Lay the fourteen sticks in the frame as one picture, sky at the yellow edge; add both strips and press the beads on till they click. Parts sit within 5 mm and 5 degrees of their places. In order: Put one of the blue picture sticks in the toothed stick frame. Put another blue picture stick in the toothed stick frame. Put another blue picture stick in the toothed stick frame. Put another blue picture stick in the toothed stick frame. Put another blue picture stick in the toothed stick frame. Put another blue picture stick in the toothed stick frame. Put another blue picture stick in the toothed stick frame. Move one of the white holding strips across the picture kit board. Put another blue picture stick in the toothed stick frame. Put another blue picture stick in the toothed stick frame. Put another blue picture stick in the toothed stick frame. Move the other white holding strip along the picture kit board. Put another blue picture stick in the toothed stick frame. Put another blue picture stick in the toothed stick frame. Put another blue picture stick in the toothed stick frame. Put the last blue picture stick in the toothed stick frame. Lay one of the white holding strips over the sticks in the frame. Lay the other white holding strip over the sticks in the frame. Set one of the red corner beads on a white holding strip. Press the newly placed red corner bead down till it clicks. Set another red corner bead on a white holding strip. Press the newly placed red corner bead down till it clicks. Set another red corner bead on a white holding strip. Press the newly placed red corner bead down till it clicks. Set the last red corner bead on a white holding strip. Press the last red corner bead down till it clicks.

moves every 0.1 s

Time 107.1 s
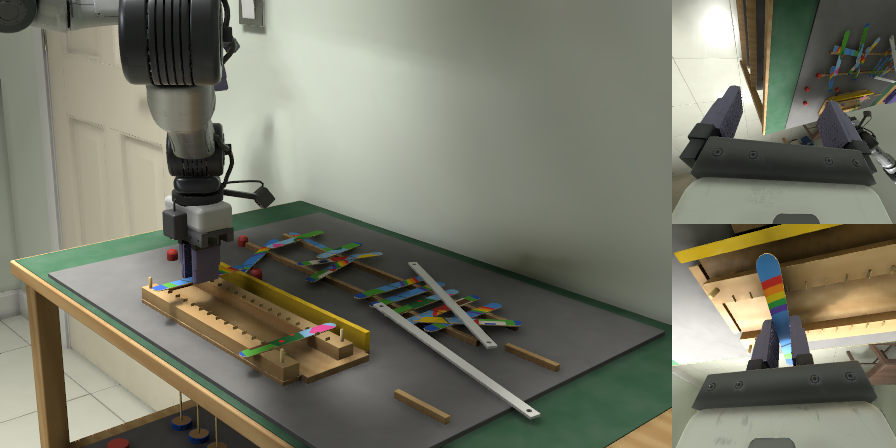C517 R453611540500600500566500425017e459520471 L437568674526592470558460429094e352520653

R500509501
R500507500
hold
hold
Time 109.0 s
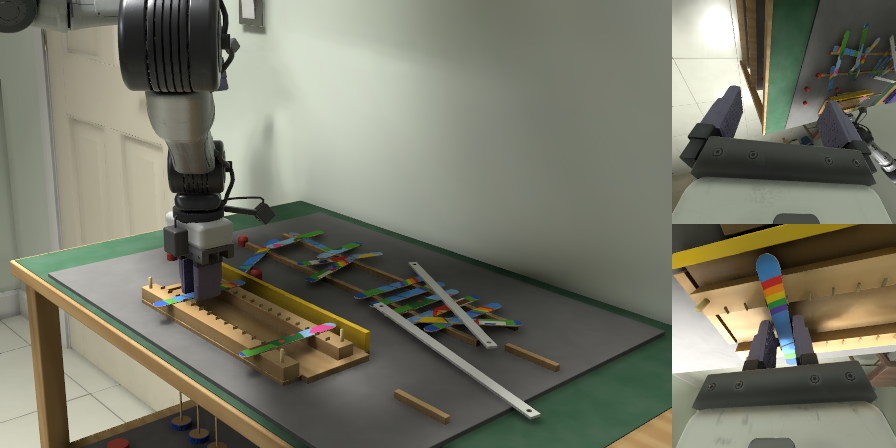C517 R453616540500600500566500425023e458522474 L437568674526592470558460429094e352520653

hold
hold
R500493500
R501486502
R504480509
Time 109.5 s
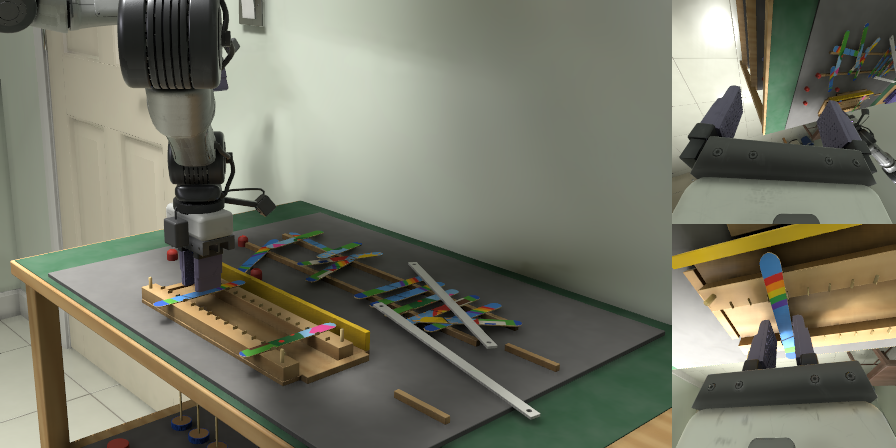C517 R453612540500600500566500425023e459521472 L437568674526592469558460429094e352520653

R507479519500499500511
R512483533500497500500
R515489544500496500500
R517493550500496500500e511521536
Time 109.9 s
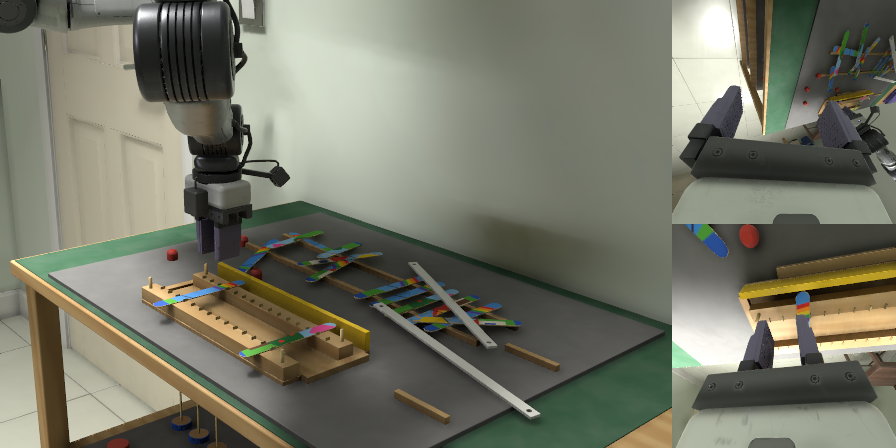C517 R459606556500600500569500427034e461525479 L437568674526592470558460429094e352520653

R518495550500497500500e513520540
R519495550500497500500
R518495550500496500500
R517496549500496500500
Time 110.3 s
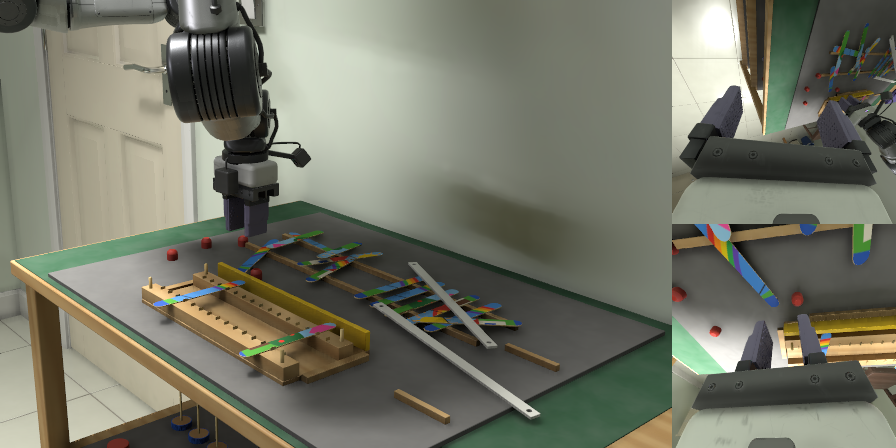C517 R467604577500600500573500431034e466533496 L437568674526592470558460429094e352520653

R518496549500496500500
R518496550500496500500
R518496549500497500500
R516500543500497500500
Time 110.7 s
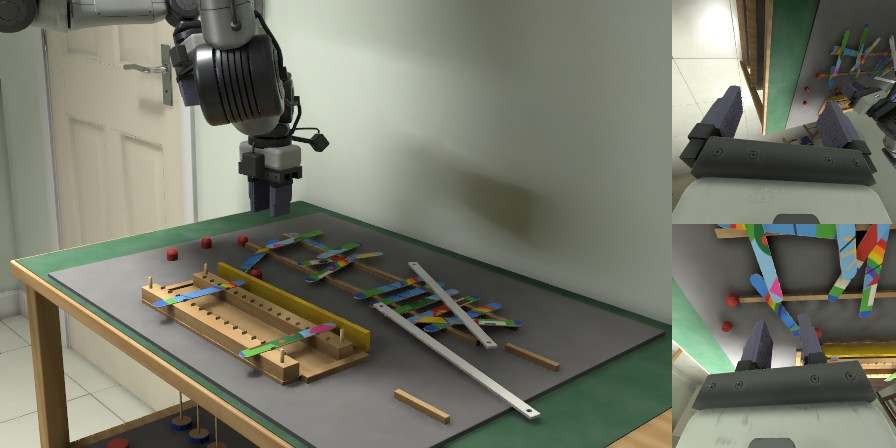C517 R474602598500600500576500435034e471537516 L437568674526592470558460429094e352520653

R513504534
R507508520500499500500
R503511508
R501511501
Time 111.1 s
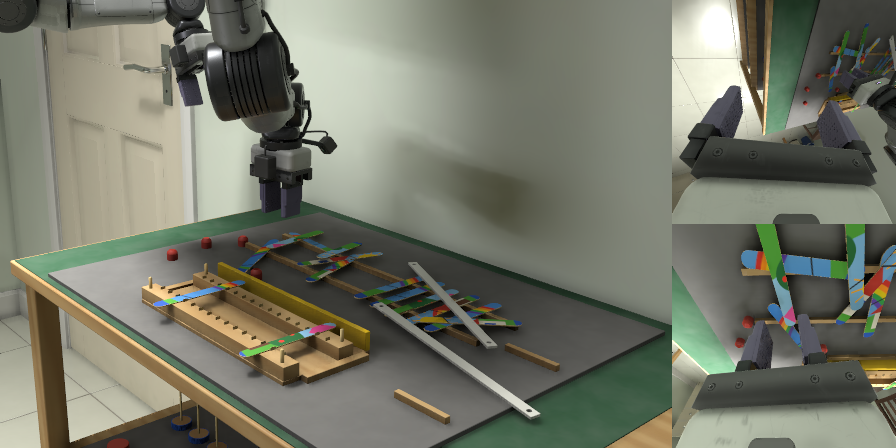C517 R477606606500600499577500436034e472538527 L437568674526592470558460429094e352520653

R500508500
hold
R500501500
hold
hold
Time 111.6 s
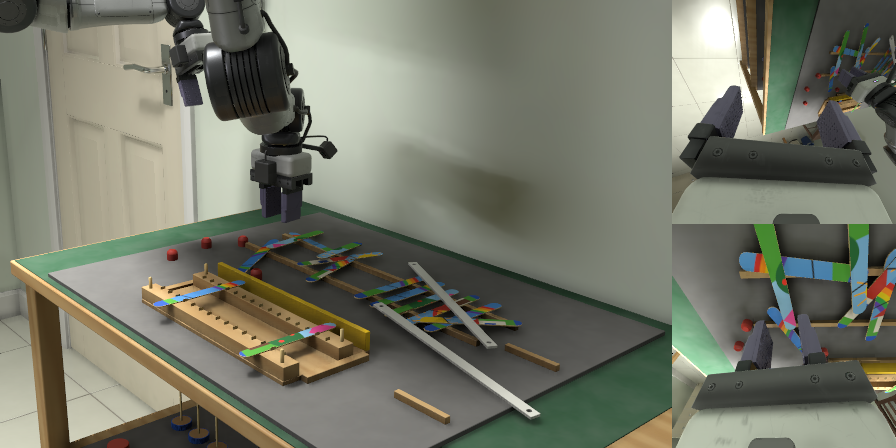C517 R477608606500600500577500436034e472538528 L437568674526592470558460429094e352520653

R504506505502498499491
R508512509504497498500
R512517513505496497500
R512520513505496497500
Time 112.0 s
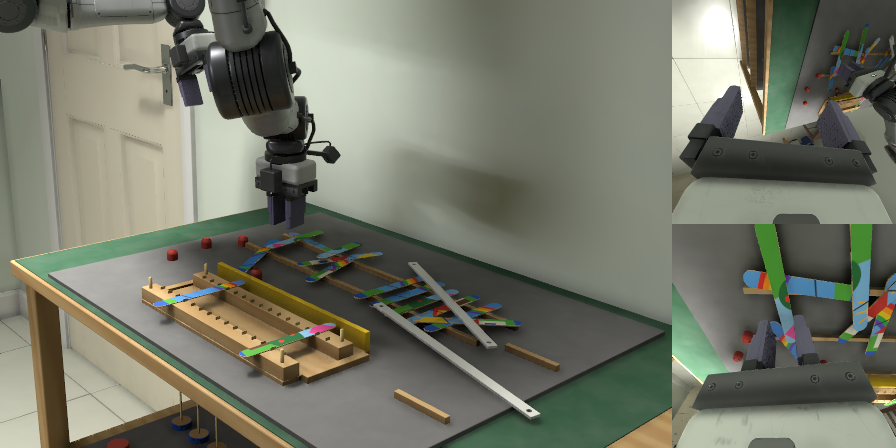C517 R480612609502600504580501439025e473538531 L437568674526592470558460429094e352520653

R509518510504497498500
R504514505
R501510501
R500506500
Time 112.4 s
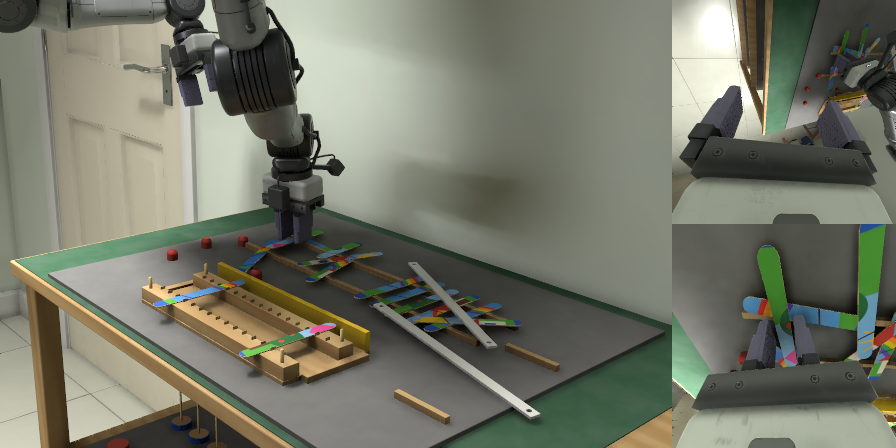C517 R483619612504600508581501442025e473537535 L437568674526592470558460429094e352520653

R500503501
hold
hold
R500500499500500500489
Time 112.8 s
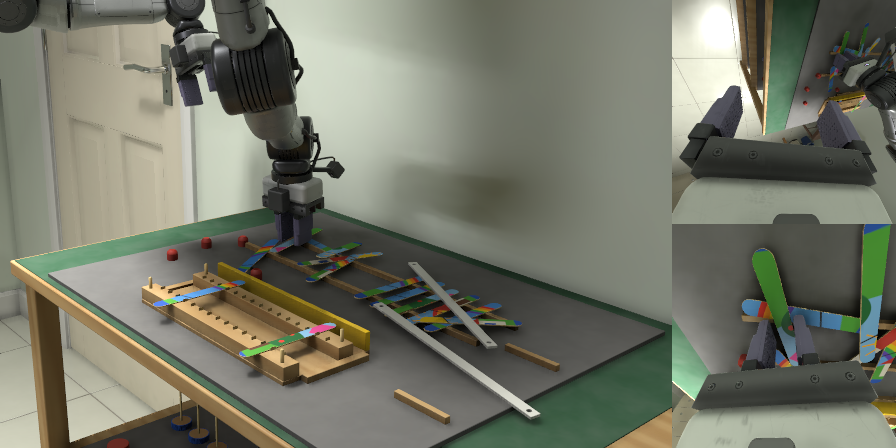C517 R483620612504600508581502442025e473537536 L437568674526592470558460429094e352520653

hold
hold
hold
hold
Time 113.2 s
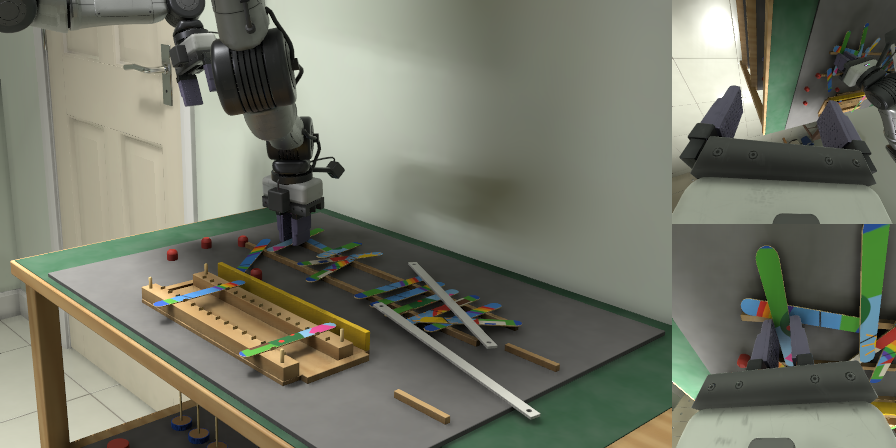C517 R483620612504600508581502442017e473537536 L437568674526592470558460429094e352520653

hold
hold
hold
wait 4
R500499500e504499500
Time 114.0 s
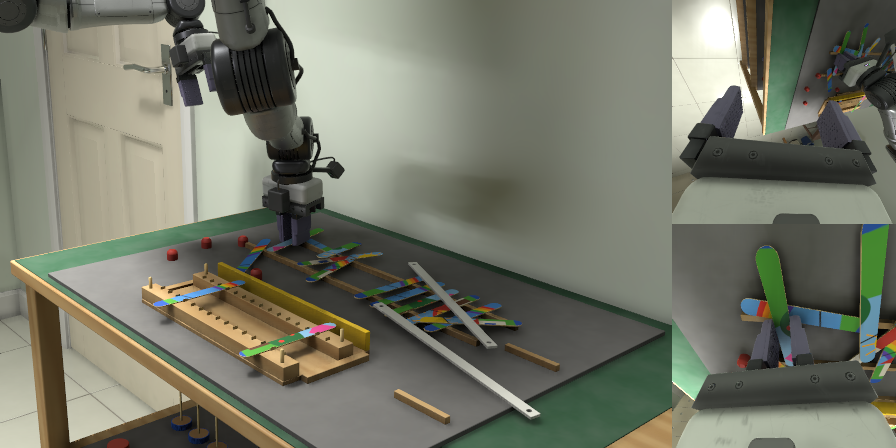C517 R483620612504600508581502442017e473537535 L437568674526592470558460429094e352520653

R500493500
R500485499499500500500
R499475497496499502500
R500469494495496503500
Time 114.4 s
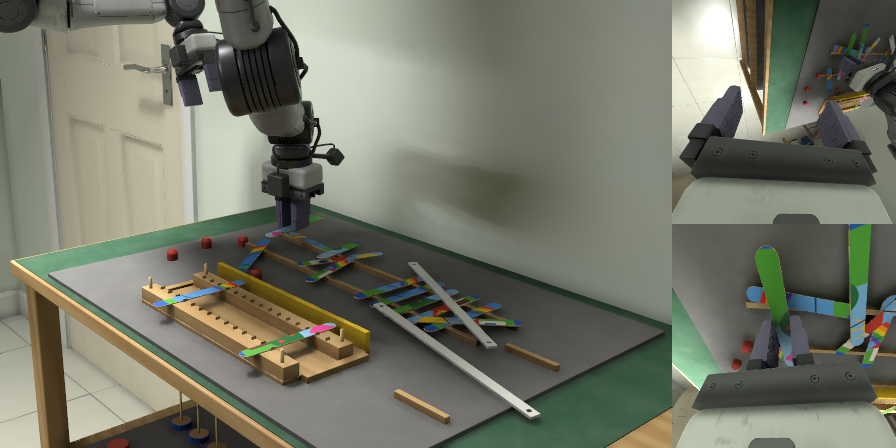C517 R483611611502600505582501443018e475537533 L437568674526592469558460429094e352520653

R502472481495486502500
R503481465496475501500
R504490452497466501500
R505496448498462500500
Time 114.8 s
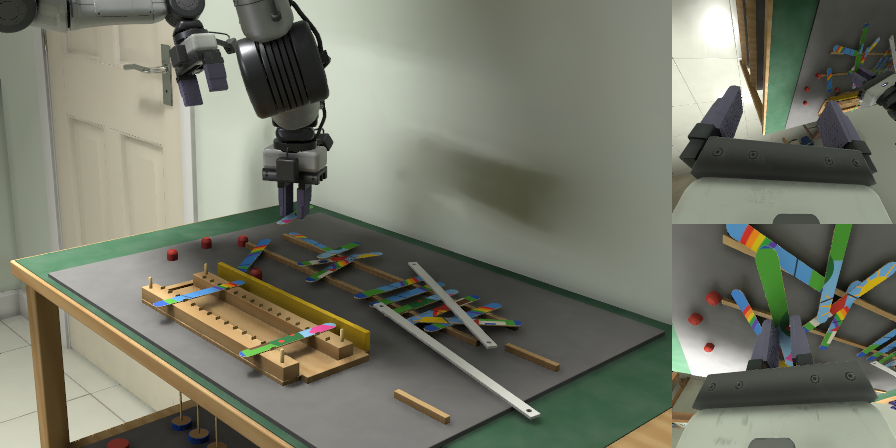C517 R484604596500600500598500479017e483535520 L437568674526592469558460429094e352520653

R504499446499460500500
R503501446500460501500e529478456
R504501447500461501500e529475459
R505500447500461500500
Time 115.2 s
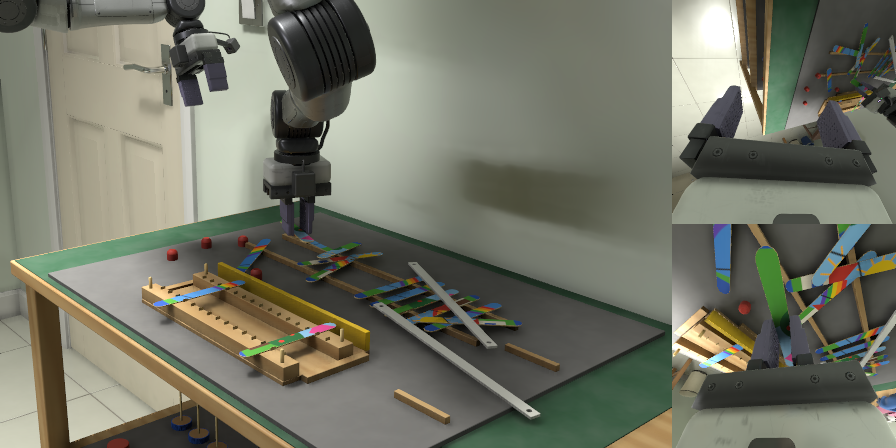C517 R486604573500600500593500537017e495526501 L437568674526592469558460429094e352520653

R504500447500461500500
R504500447500460500500
R504500447499460500500
R504500447499461500500
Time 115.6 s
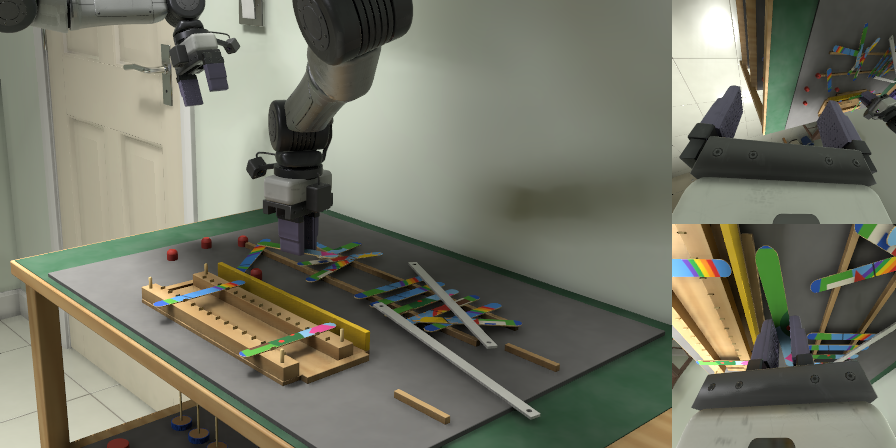C517 R487604549500600500555500583017e504513486 L437568674526592469558460429094e352520653

R504501447500461500500
R504501447500461500500
R504500447500461501500
R504500448500461501500
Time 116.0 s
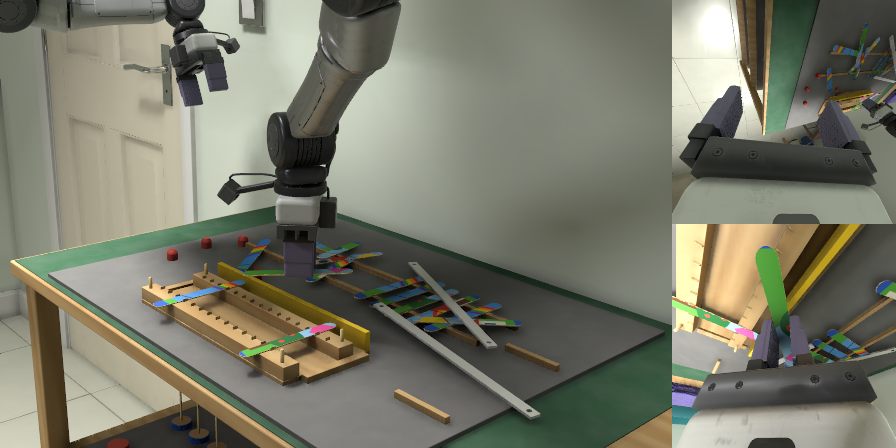C517 R488604529500600500507500600017e508501474 L437568674526592469558460429094e352520653

R505500448500461500500
R504501448499461500500
R503504452499465501500
R503507460498470503500
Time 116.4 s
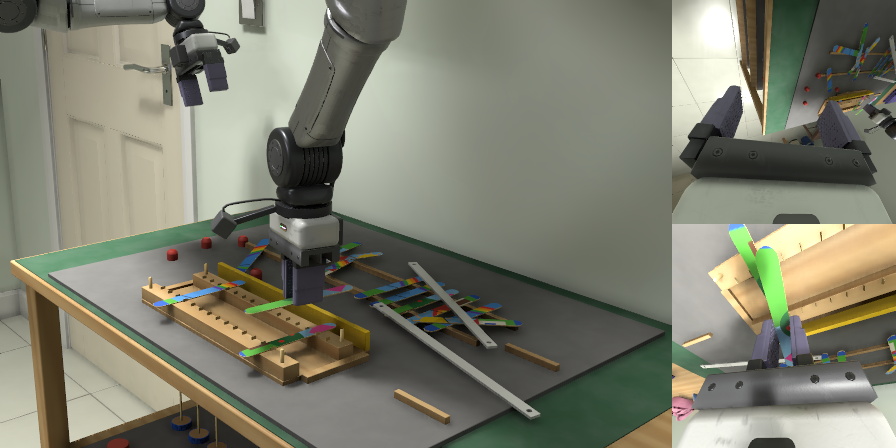C517 R490605505499600499448500585017e509490466 L437568674526592469558460429094e352520653

R501511472497479504500
R501514484496488505500
R499515493496494505500
R499513498497498504500
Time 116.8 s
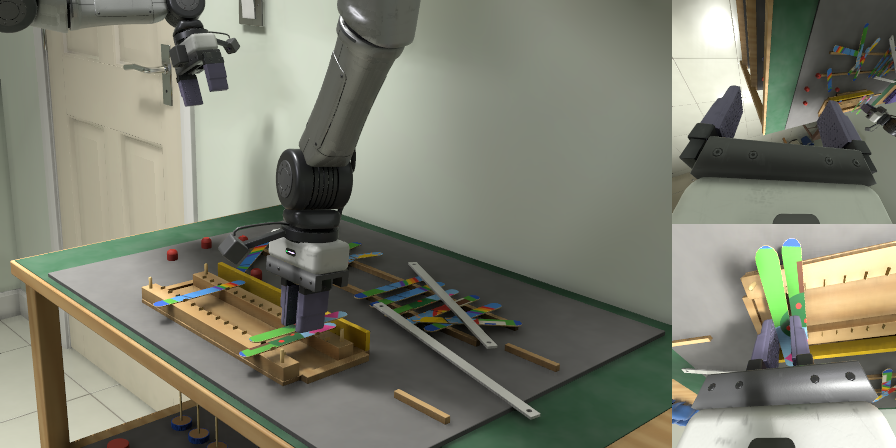C517 R490611499492599493434500575017e512491470 L437568674526592470558460429094e352520653

R500509499497500503500
R500506500e500506505
R500504501499500501500e498504501
hold
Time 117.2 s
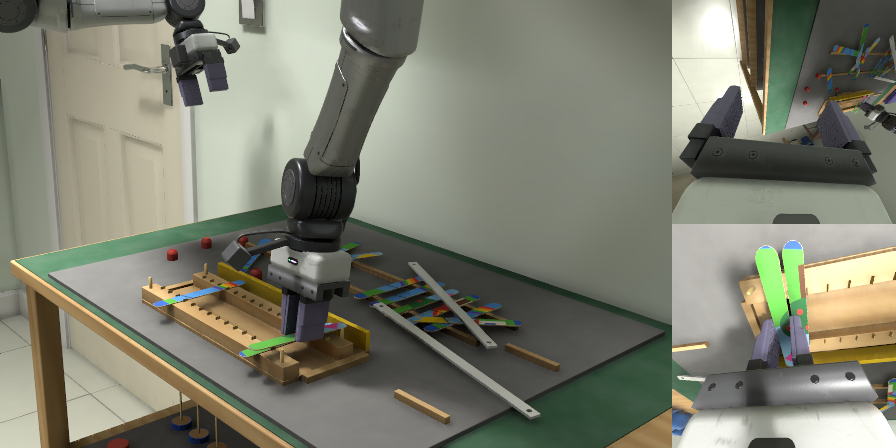C517 R490614498490599491434500575017e513494472 L437568674526592469558460429094e352520653

hold
hold
R500501500
R500502500501500499500
R500503500
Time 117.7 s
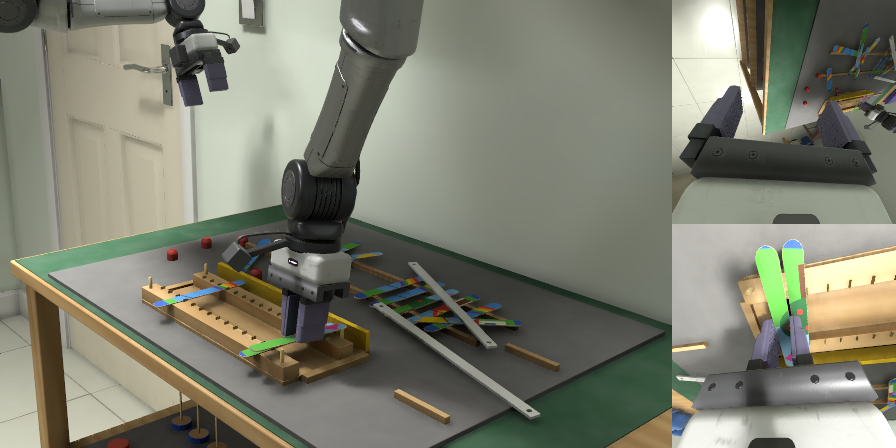C517 R490614499490599492434500575017e512494472 L437568674526592470558460429094e352520653

R500504499
R500504500
hold
hold
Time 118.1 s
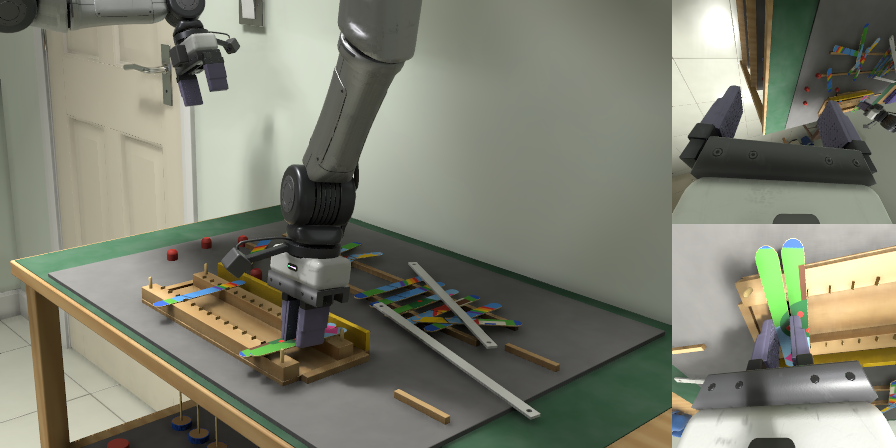C517 R490615499491599492434500575017e512495473 L437568674526592470558460429094e352520653

hold
R500501500500500500506
hold
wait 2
R499500500
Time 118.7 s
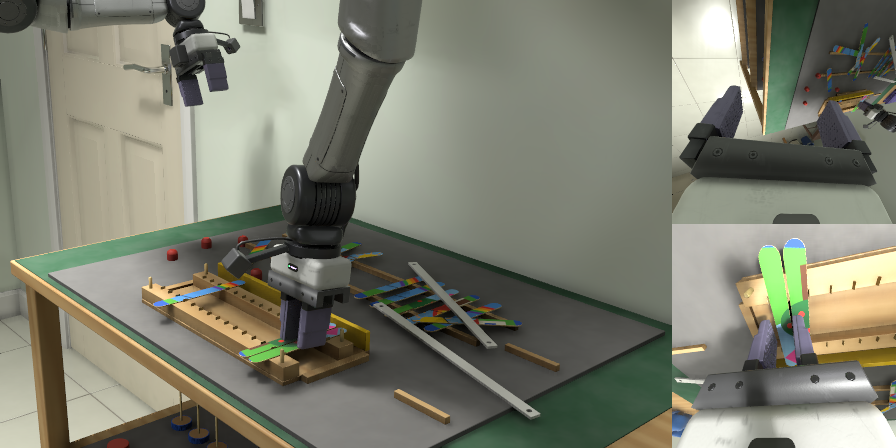C517 R490615498491599492434500575023e512495473 L437568674526592469558460429094e352520653

hold
hold
hold
R501493500502500497500
R501486503504502495500
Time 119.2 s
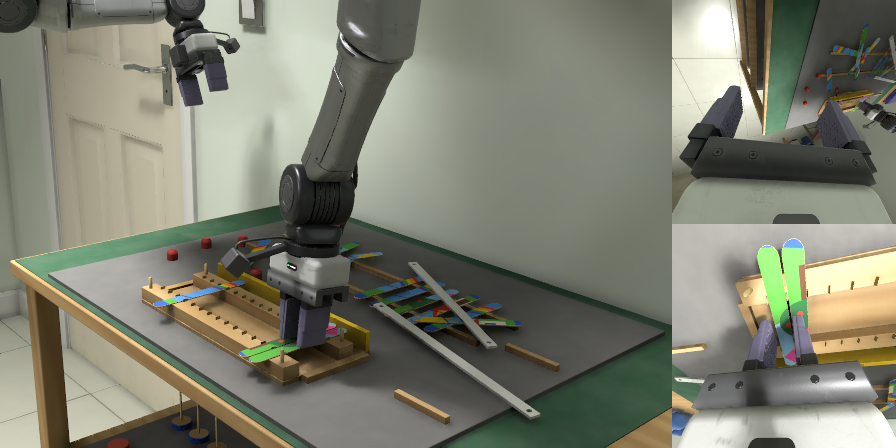C517 R490615499491599492434500575023e511494471 L437568674526592470558460429094e352520653

R502482510504509495500
R503482522504517495511
R504487535503527495500
R504492543502535497500
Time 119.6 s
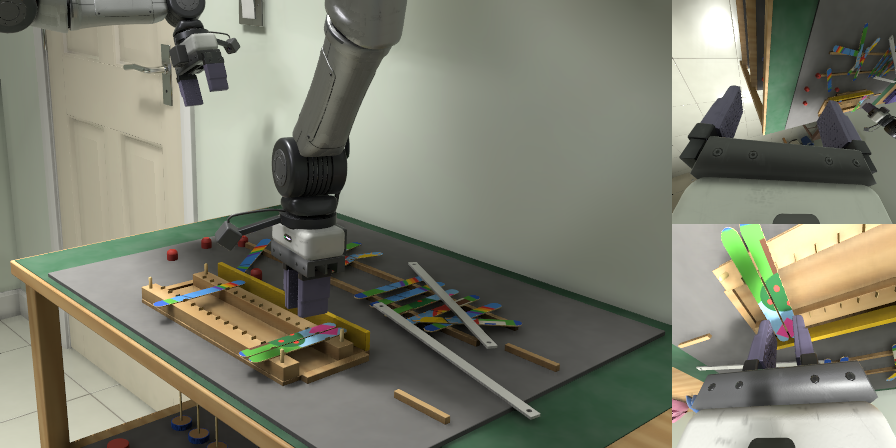C517 R492607507499600499455501589023e508492467 L437568674526592469558460429094e352520653

R504496548501538499500
R505497549500539500500
R504498548500539500500
R504498548500539500500
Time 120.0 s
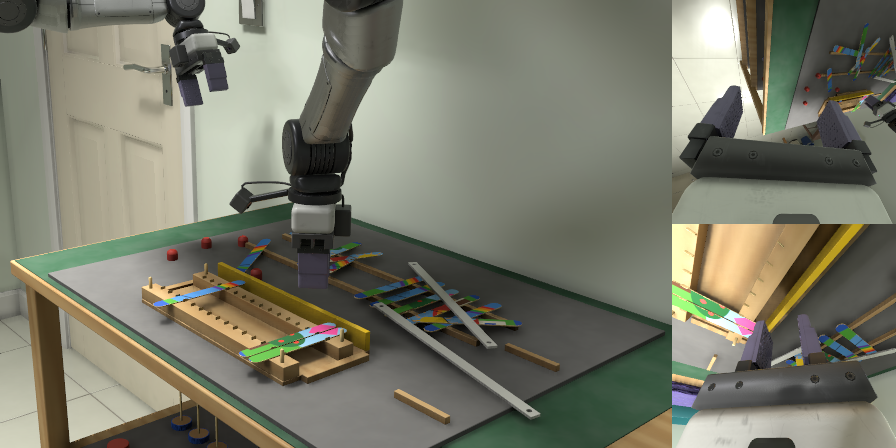C517 R494606528500600500511500599034e507501473 L437568674526592470558460429094e352520653

R504498548500539500500
R505498548500540500500
R504498547500540500500
R504498547500539500500
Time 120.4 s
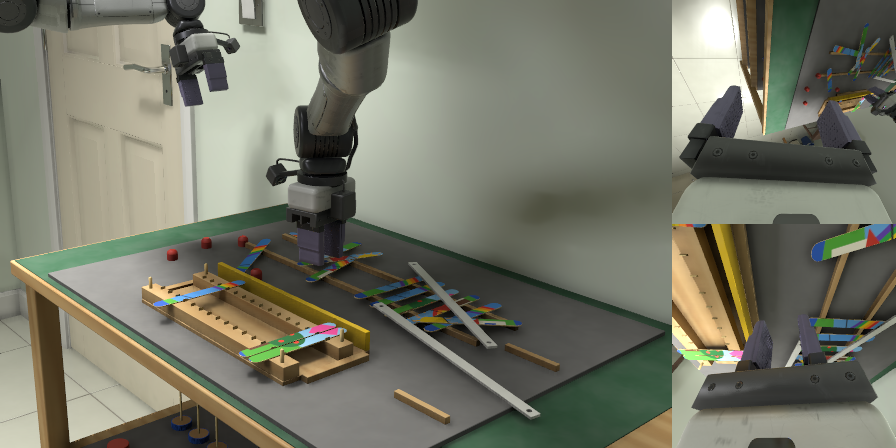C517 R495605549500600500565501576034e504511482 L437568674526592470558460429094e352520653

R504498548500539499500
R504498548500539499500
R504497548500539500500e489522533
R505497547500539500500
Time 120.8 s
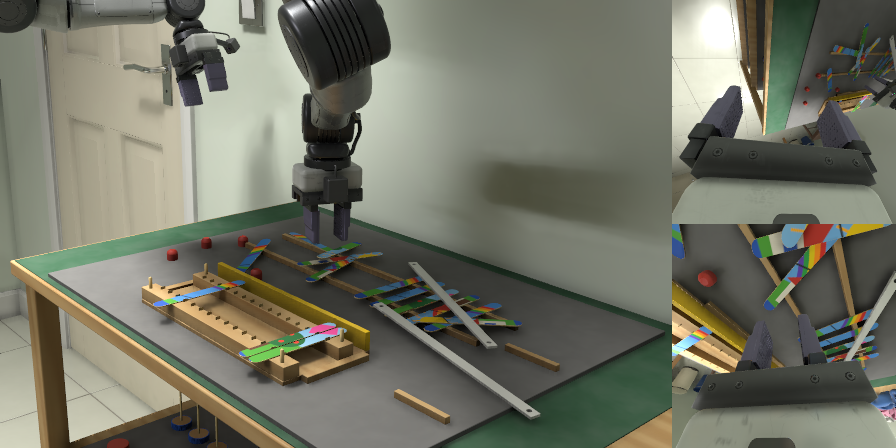C517 R497604569500600499596500527034e499522496 L437568674526592470558460429094e352520653

R505498548500539500500
R503500547500538500500
R503502542500535499500
R503505535500530499500
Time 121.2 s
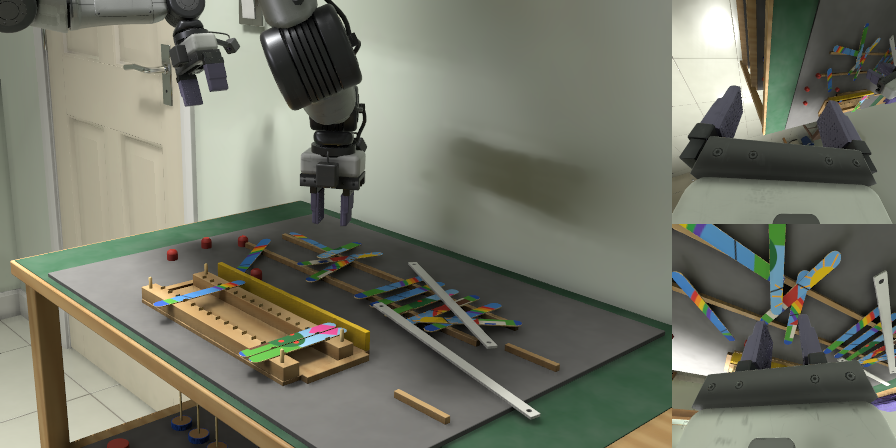C517 R499604589499600499596500472034e491531513 L437568674526592470558460429094e352520653

R503509522501519499500
R501512510501508500500
R501511502500502500500
R500507501
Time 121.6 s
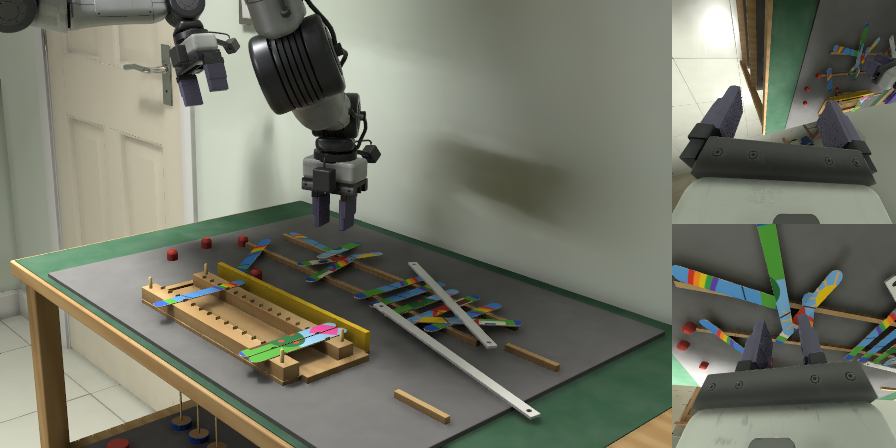C517 R500608595500600500589500454034e488533520 L437568674526592470558460429094e352520653

R500503501
hold
hold
R500500499
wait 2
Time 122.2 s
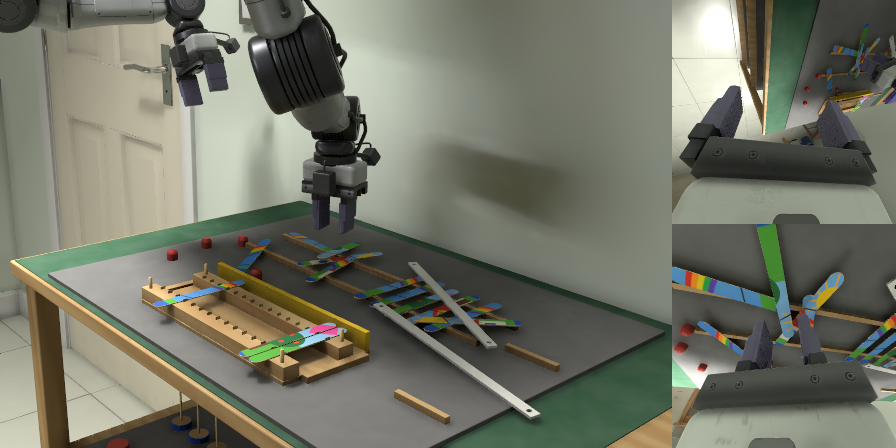C517 R500609595500600500589500455034e488533520 L437568674526592470558460429094e352520653

R503504505499500501491
R506508511498500503500
R509511519497500504500
R511514521496500505500
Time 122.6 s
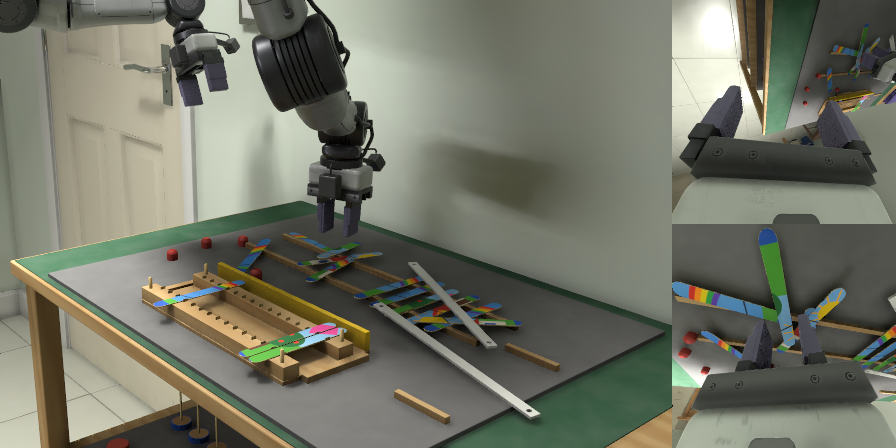C517 R502612600496600497589502455031e489533528 L437568674526592470558460429094e352520653

R510516520496500505500
R508516516496500504500
R504514509
R501510503
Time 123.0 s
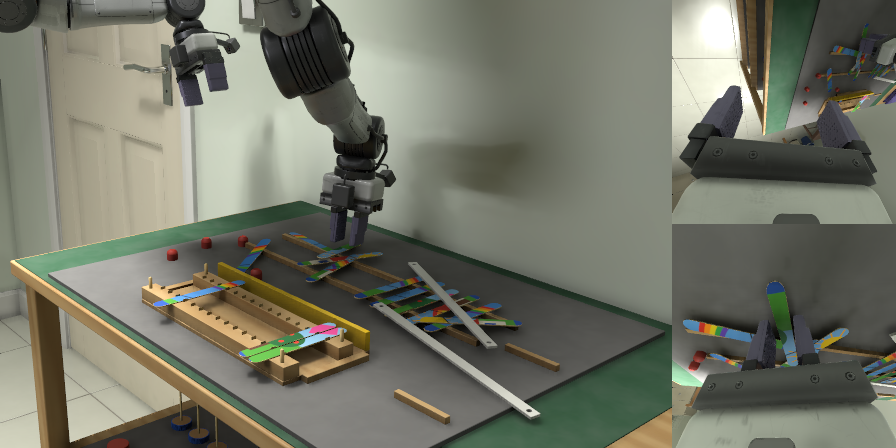C517 R505619607490599492589505455025e490531543 L437568674526592470558460429094e352520653

R499507499
R500505499
R500503500
R500501500
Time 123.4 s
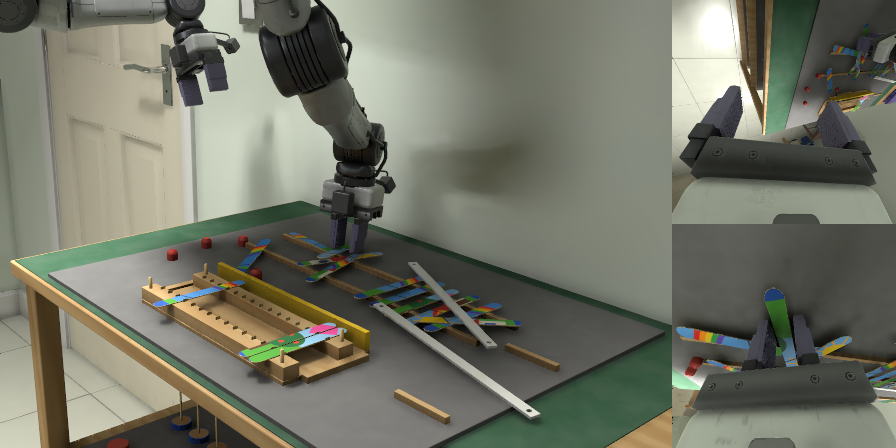C517 R505621606490599492589505455025e489531544 L437568674526592470558460429094e352520653

hold
R500500500500500500489
hold
hold
hold
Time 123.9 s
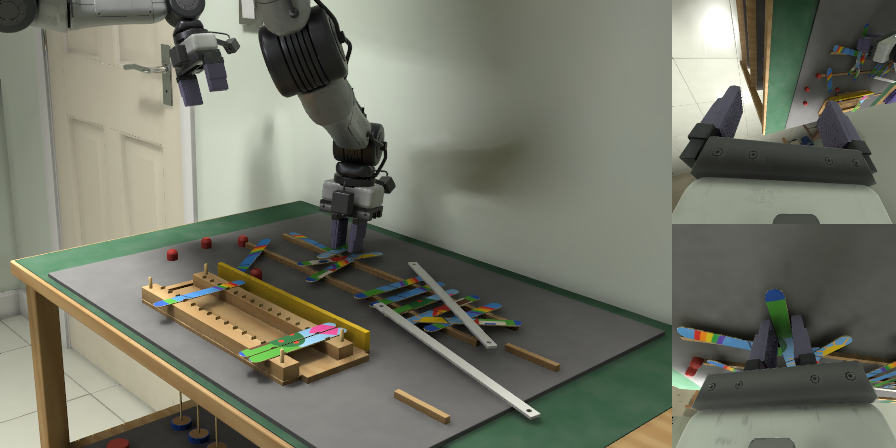C517 R505621606490599492589505455017e489531544 L437568674526592470558460429094e352520653

hold
hold
hold
hold
R500493500
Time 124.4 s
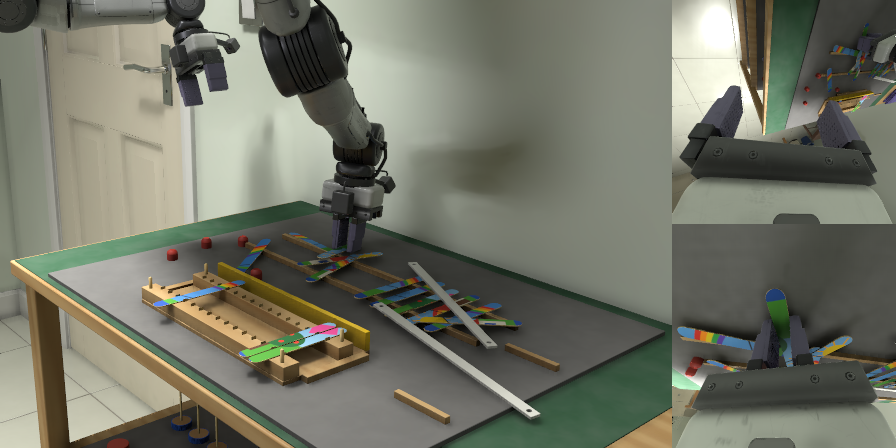C517 R505621606490599492589505455017e489531544 L437568674526592470558460429094e352520653

R501484500501500499500
R502473499503499496500
R500466496505496494500e509500467
R495469482505485495500
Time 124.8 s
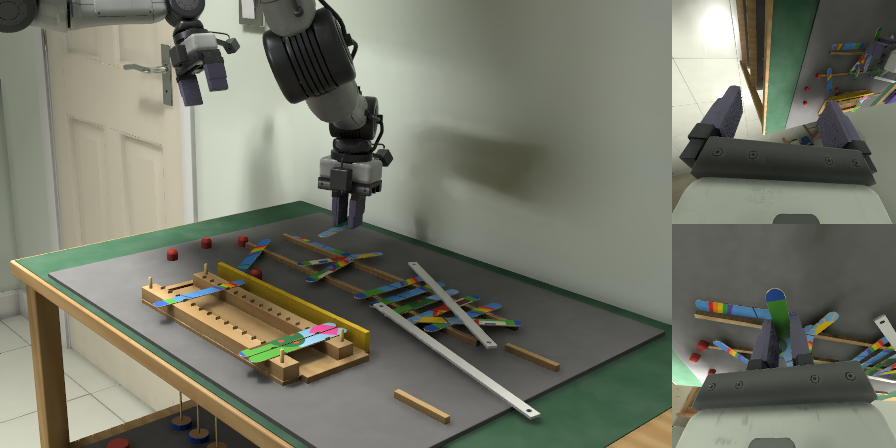C517 R505609605497600497591501460017e491532534 L437568674526592469558460429094e352520653

R490478466504473497500
R486488454503465498500
R484495449501461500500
R484499447500459500500
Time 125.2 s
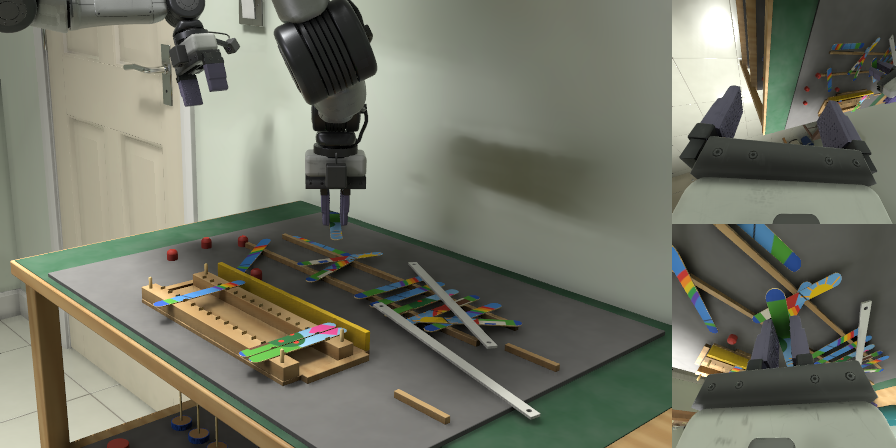C517 R500604588500600500600500504017e497528512 L437568674526592469558460429094e352520653

R485500447500459500500
R484501446500458501500
R484501447499459501500
R484500447500459500500
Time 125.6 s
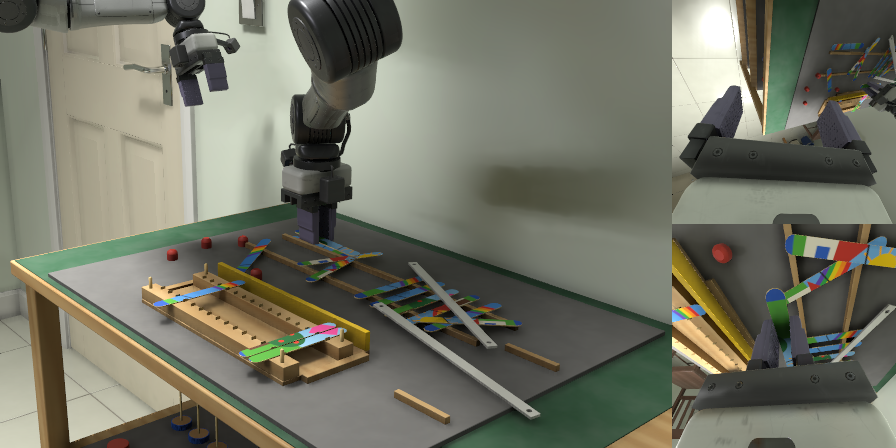C517 R492604563500600500574500567017e502519494 L437568674526592469558460429094e352520653

R484500448500459500500
R485500447500459500500e511474471
R485500448500459500500
R485500448499459500500
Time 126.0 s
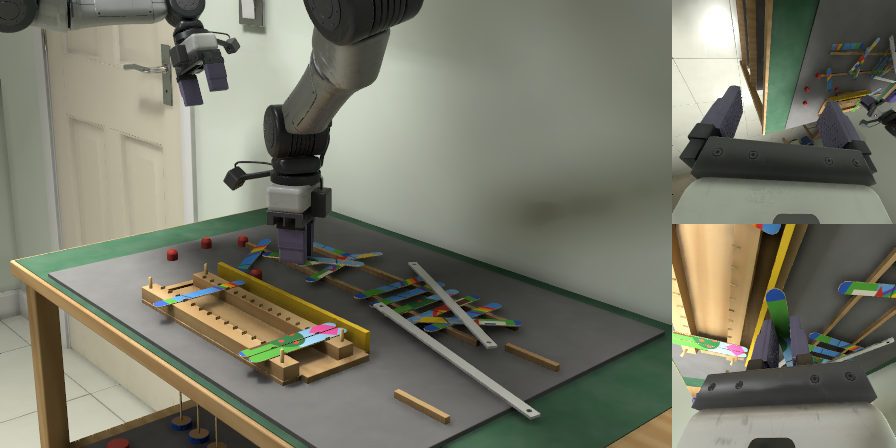C517 R486604540501600500521500598017e506508480 L437568674526592469558460429094e352520653

R483501447499459501500
R484501448500460501500
R485501448500460500500
R485503452500462500500
